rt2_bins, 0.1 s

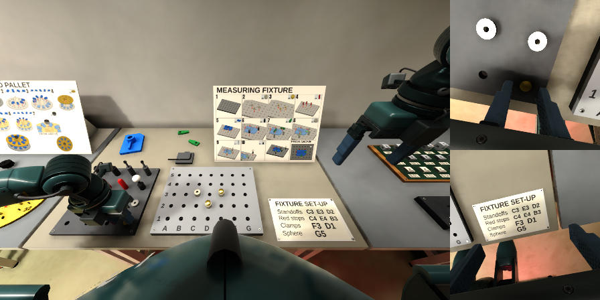R 332 -306 242, 0 0 -100, 0 -100 0, 110. L 281 292 43, 0 0 -100, 0 -100 0, 32. Base. Head 0 44. Camera 111 0 480, 72 0 -69, 0 -100 0

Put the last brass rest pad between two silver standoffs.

0 128 128 128 128 128 128 0 128 128 125 128 128 128 180 128 128 128 128 128
